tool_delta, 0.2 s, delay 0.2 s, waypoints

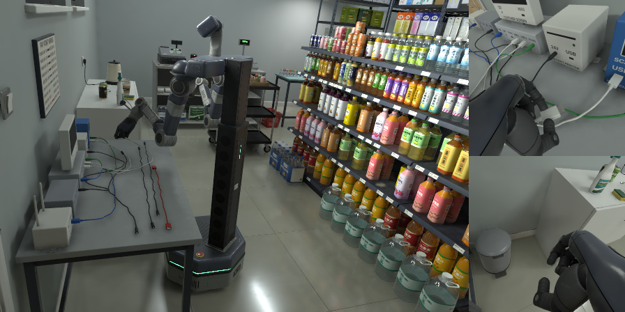R -319 594 2276, -16 94 -30, -88 0 47, 12, tips 18 28 106, 18 66 108, 7 43 74, -10 40 66, -22 40 60. L -591 683 1813, -36 93 6, 21 1 98, 5, tips 18 -33 106, 18 -60 108, 6 -45 63, -11 -43 56, -22 -42 51. Base. Camera 752, 4 37 93, 99 -10 0

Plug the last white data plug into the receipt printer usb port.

R499500500500500500501t500500500m500500500r500500500l500500500 L512435516514500468495t500491495i502509495m500501501r500500500l500500500 B500500500
